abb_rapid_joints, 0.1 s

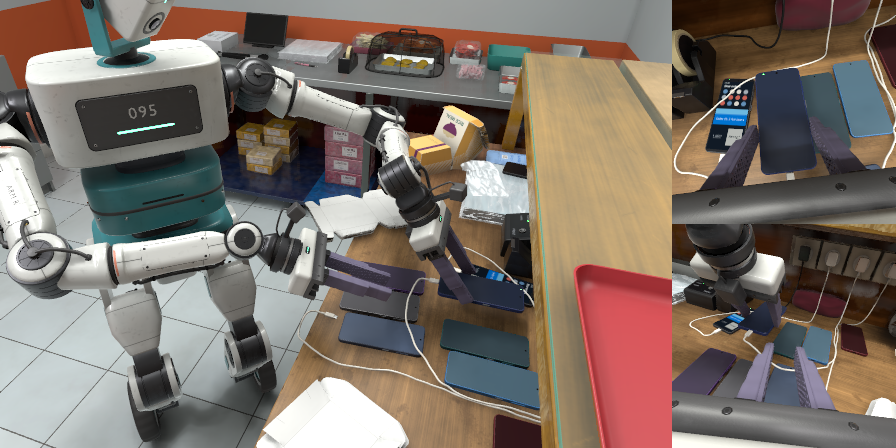R joints 64 -4 -86 78 -159 29 46, 510 304 889, 46 81 -35, 87 -49 0, 30. L joints 44 62 -43 103 37 -89 -106, 541 480 849, 41 42 -81, 71 -70 0, 73. Torso joints 299. Camera 1004 -55 1452, -72 38 -58, 46 89 1
T_ROB_R: MoveAbsJ [63.5,-3.9,-85.5,78.2,-159.4,29.1,46.2], vmax, fine, tool0;
T_ROB_R: g_MoveTo 30.0;
T_ROB_L: MoveAbsJ [43.9,62.0,-43.0,103.0,36.5,-89.0,-106.1], vmax, fine, tool0;
T_ROB_L: g_MoveTo 73.2;
Set_torso [299.1];

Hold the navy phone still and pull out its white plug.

T_ROB_L: MoveAbsJ [51.0,52.2,-45.1,100.7,32.2,-101.4,-100.6], vmax, fine, tool0;
T_ROB_L: g_MoveTo 63.3;
